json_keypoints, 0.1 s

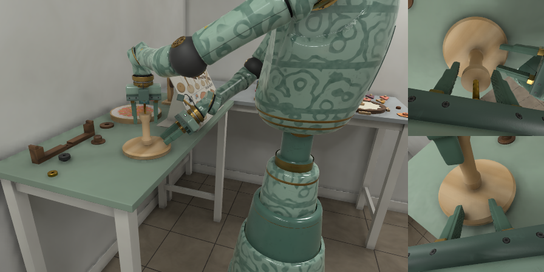R 452 28 35, 68 47 -57, 56 -83 0, 44. L 508 66 113, -1 0 -100, -92 -40 1, 57. Base. Camera 101 908 434, 21 -90 -38, -97 -24 2
{"right": {"points": [370.2, -28.2, 103.3, 433.4, 54.1, 35.1, 469.6, 1.1, 34.9]}, "left": {"points": [508.2, 66.0, 233.2, 472.3, 50.4, 113.4, 542.8, 81.2, 113.0]}, "base": [0.0, 0.0, 0.000]}

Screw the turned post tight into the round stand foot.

{"right": {"points": [370.5, -29.1, 100.1, 433.0, 52.9, 30.9, 469.2, -0.1, 30.6]}, "left": {"points": [508.8, 65.8, 233.7, 472.6, 49.7, 114.1, 542.8, 81.2, 113.4]}, "base": [0.1, 0.0, 0.000]}
